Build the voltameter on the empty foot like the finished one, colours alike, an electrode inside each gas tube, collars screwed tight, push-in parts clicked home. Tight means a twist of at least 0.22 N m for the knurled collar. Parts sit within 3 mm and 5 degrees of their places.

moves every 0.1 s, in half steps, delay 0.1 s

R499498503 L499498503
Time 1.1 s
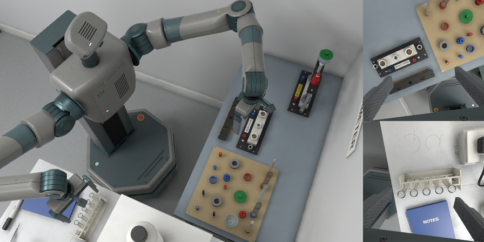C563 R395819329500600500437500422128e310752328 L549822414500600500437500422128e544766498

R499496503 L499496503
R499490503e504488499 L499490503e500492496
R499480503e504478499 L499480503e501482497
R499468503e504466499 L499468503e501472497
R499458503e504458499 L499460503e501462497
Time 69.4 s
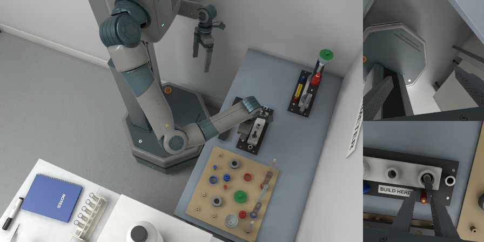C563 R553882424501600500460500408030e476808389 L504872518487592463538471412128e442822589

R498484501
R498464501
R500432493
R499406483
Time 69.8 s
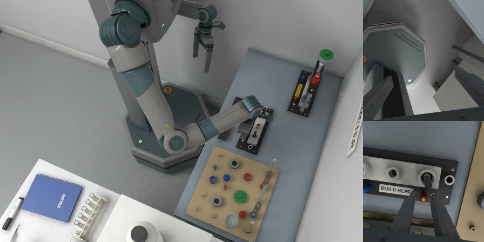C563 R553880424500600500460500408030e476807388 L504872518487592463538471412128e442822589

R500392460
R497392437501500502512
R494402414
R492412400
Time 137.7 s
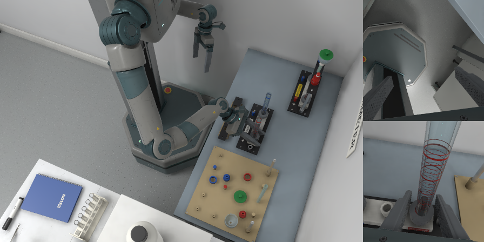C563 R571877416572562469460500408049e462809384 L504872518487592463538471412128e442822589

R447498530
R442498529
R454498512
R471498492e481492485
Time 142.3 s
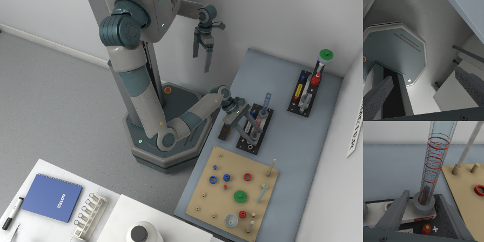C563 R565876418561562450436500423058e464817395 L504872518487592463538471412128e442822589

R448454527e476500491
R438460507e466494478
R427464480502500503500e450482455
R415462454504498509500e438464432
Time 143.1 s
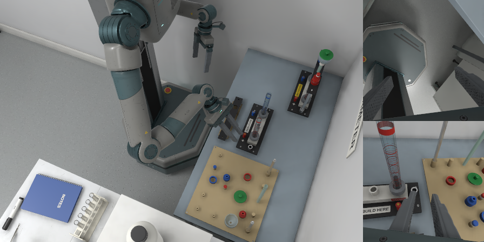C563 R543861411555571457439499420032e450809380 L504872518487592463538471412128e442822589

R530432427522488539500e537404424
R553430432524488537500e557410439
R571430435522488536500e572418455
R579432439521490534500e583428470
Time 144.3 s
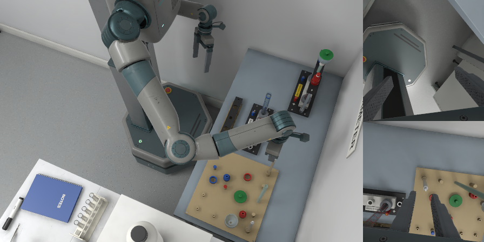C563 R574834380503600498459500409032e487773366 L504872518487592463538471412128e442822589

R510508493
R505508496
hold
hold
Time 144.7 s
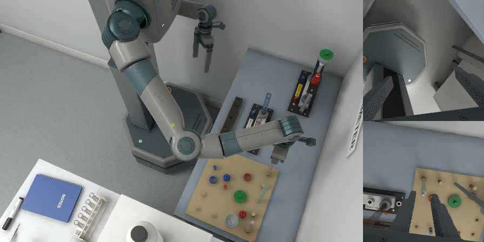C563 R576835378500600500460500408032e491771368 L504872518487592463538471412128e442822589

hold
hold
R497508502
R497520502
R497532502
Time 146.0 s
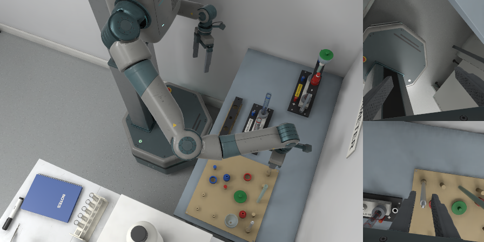C563 R576849378500600500460500408032e491777371 L504872518487592463538471412128e442822589

hold
R500498503500500500468
hold
hold
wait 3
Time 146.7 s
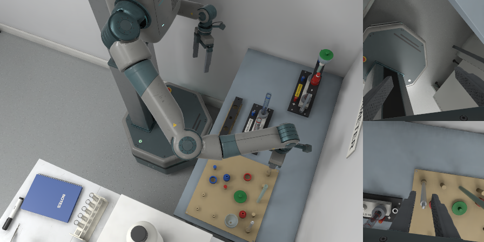C563 R576849378500600500460500408020e491777371 L504872518487592463538471412128e442822589

hold
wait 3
R498480501
R497462502
R499440506e505472486
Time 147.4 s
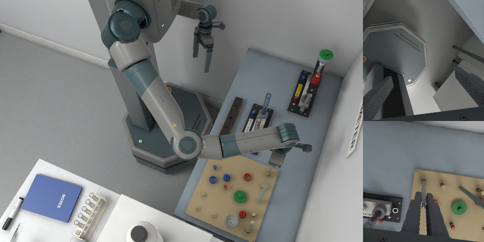C563 R576848378500600500460500408010e491777371 L504872518487592463538471412128e442822589

R499428516
R503428543
R507434575
R515442605
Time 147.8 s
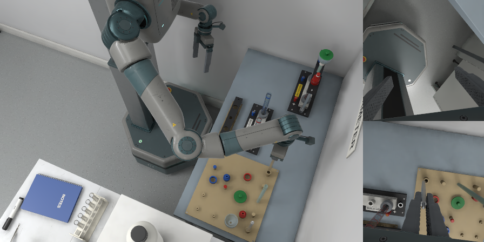C563 R577836382501600500460500408010e492773369 L504872518487592463538471412128e442822589

R521446623
R530450631
R534454633
R536460633e575492566
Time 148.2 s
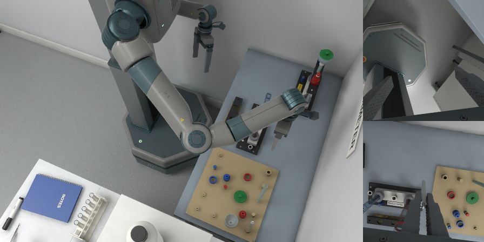C563 R581828402500600500460500408010e500772374 L504872518487592463538471412128e442822589

R539466634e577478565
R538472635e577468565
R532478637e571478569
R518488639e562488571
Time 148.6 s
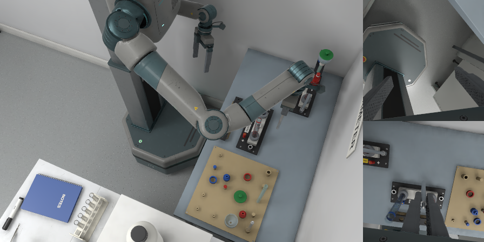C563 R588822425500600500460500408010e513769385 L504872518487592463538471412128e442822589

R500500638e551490564
R473520629500500500500e533504550
R452540615e513526540
R444564588e496546531
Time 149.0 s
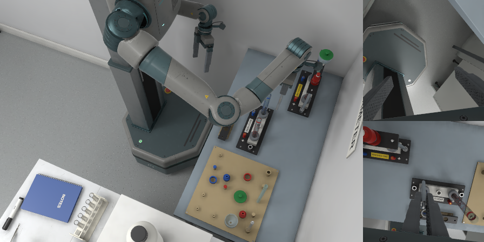C563 R588824448500600499460499408010e522768396 L504872518487592463538471412128e442822589

R451578560
R467576533
R483562513
R494538505
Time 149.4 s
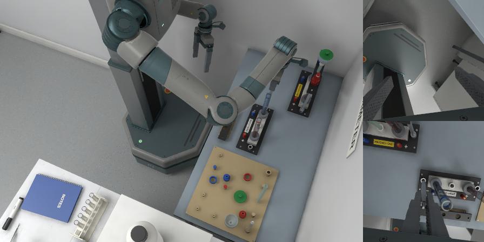C563 R581836459500600500460500408010e520776400 L504872518487592463538471412128e442822589

hold
hold
hold
hold
hold
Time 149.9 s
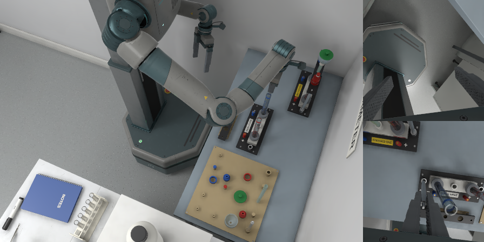C563 R581840459500600500460500408010e519779401 L504872518487592463538471412128e442822589

hold
R498498497
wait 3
R497506500
R499514498
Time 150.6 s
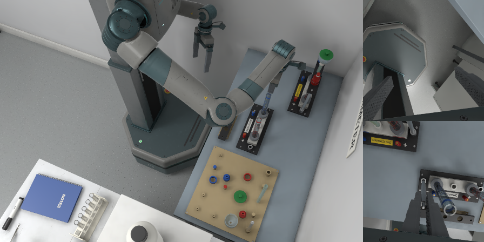C563 R581840458500600500460500408010e519779401 L504872518487592463538471412128e442822589

R499520498
R500522500
R498524501
R498526501
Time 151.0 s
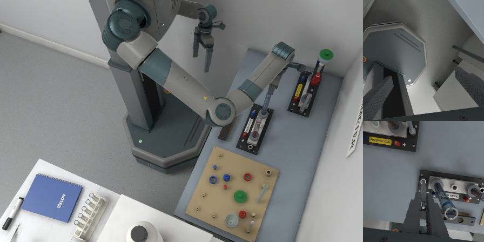C563 R581843458500600500460500408010e518780401 L504872518487592463538471412128e442822589

R497530500
R497530500
R497528500
R497528500
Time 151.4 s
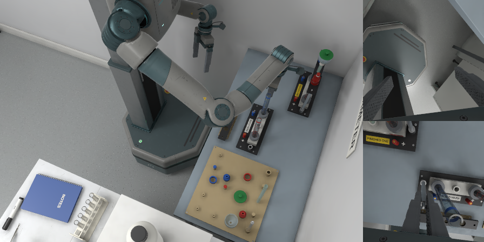C563 R581848458500600500460500408010e518782402 L504872518487592463538471412128e442822589

R497530500
R499528498
R497520500
R497512500
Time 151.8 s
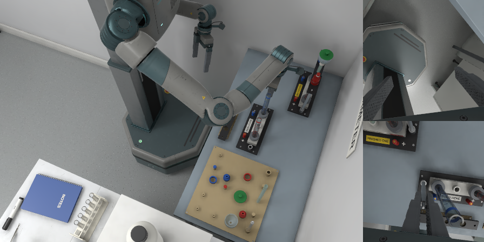C563 R581848458500600500460500408011e518782402 L503872518487592463538470412128e442822589

R497502500
R497496500
R497494500
hold
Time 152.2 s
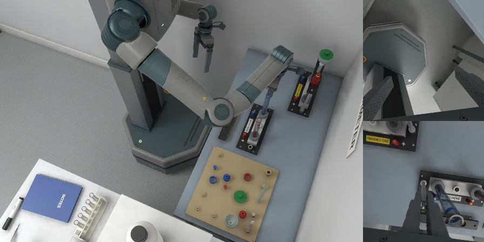C563 R581848458500600500460500408010e517782402 L504872518487592463538471412128e442822589

hold
R497494500500500500513
hold
R497492500
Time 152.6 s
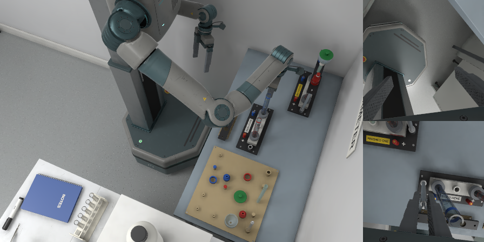C563 R581848458500600500460500408024e517782402 L504872518487592463538471412128e442822589

R497480500
R498462501
R498440501e516468491
R502426499
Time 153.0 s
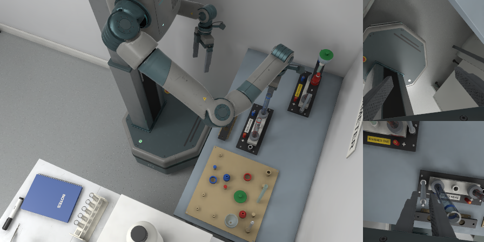C563 R581845458500600500460500408023e518781401 L504872518487592463538471412128e442822589

R524428489
R550440477
R573448454
R579452432500500500510
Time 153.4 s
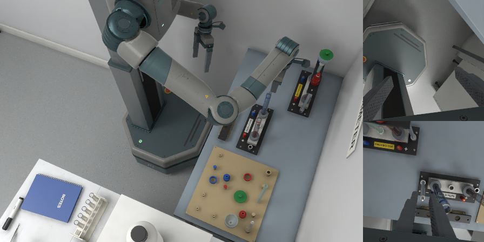C563 R584833457500600500460500408023e522774400 L504872518487592463538471412128e442822589

R568454405
R548458385
R522464370
R501468366e469470433
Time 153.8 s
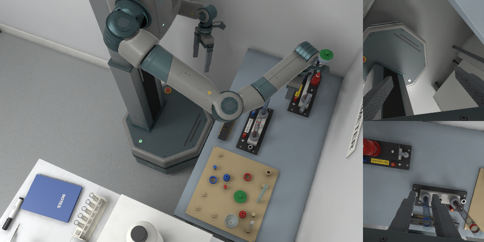C563 R596826442500600500460500408033e524766398 L504872518487592463538471412128e442822589

R481476363e456474423
R468480366
R458486366
R450488369
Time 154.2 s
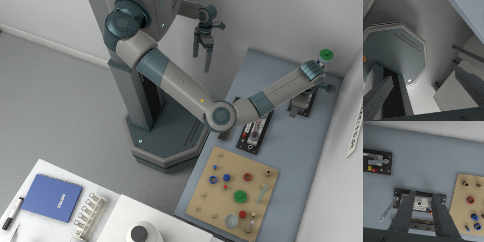C563 R595821419500600500460500408033e517762386 L504872518487592463538471412128e442822589

R446492370
R443494372
R440496372
R439496373e427484437
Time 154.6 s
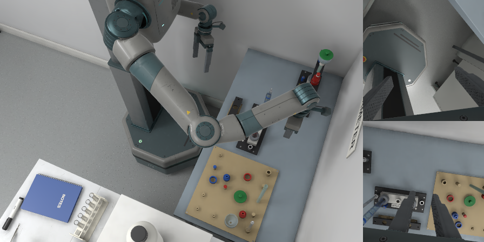C563 R586820396500600500460500408033e505761373 L504872518487592463538471412128e442822589

R439500373
R440502375
R440504375
R439506378
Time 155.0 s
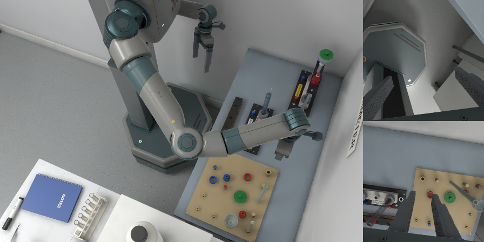C563 R576820374500600500460500408033e491758362 L504872518487592463538471412128e442822589

R443510382
R450512395
R465518424
R479520456
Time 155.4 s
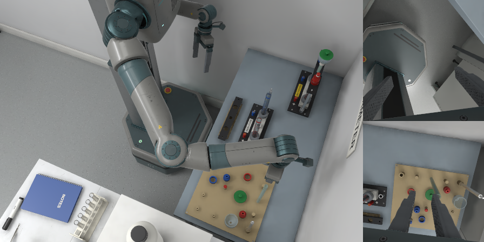C563 R566822353500600501460501408033e481757356 L504872518487592463538471412128e442822589

R491516482
hold
R498500501
hold
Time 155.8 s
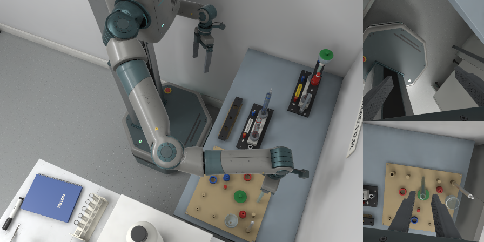C563 R563825347500600500460500408033e478758356 L504872518487592463538471412128e442822589

hold
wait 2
R500496507
hold
hold
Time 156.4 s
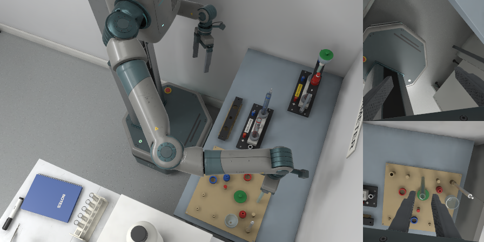C563 R563825347500600500460500408033e478758356 L504872518487592463538471412128e442822589

hold
R500498503
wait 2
R498510504
R495522504
R495538504e502510503
